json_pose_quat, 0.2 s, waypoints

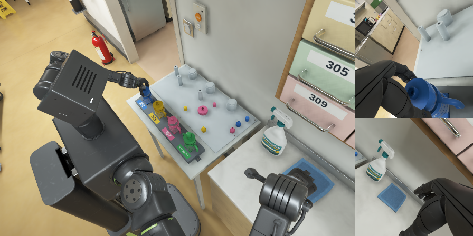R 376 -426 389, 0 0 -100, 100 0 0, 81, tips 13 -10 103, 18 89 104, 3 90 105, -11 90 102, -24 88 86. L 366 440 105, 0 0 -100, -79 -61 0, 54, tips 13 -4 105, 20 -71 106, 6 -71 106, -8 -34 55, -18 -33 50. Base. Camera 101 -452 1009, 26 54 -80, 79 -60 -15
{"right": {"position": [0.376, -0.426, 0.389], "rotation": [0.001, -0.707, -0.707, 0.001], "gripper": 0.081, "thumb": [0.013, -0.010, 0.103], "index": [0.018, 0.089, 0.104], "middle": [0.003, 0.090, 0.105], "ring": [-0.011, 0.090, 0.102], "little": [-0.024, 0.088, 0.086]}, "left": {"position": [0.366, 0.440, 0.105], "rotation": [0.003, 0.898, -0.440, -0.001], "gripper": 0.054, "thumb": [0.013, -0.004, 0.105], "index": [0.020, -0.071, 0.106], "middle": [0.006, -0.071, 0.106], "ring": [-0.008, -0.034, 0.055], "little": [-0.018, -0.033, 0.050]}, "base": [0.000, 0.000, 0.000]}

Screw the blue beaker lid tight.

{"right": {"rotation": [0.000, -0.707, -0.707, 0.001]}, "left": {"position": [0.365, 0.440, 0.103], "rotation": [0.004, 0.685, -0.729, -0.001], "gripper": 0.036, "thumb": [0.014, -0.028, 0.102], "index": [0.019, -0.061, 0.105], "middle": [0.005, -0.060, 0.103], "ring": [-0.008, -0.034, 0.053], "little": [-0.018, -0.033, 0.048]}, "base": [0.000, -0.001, -0.001]}
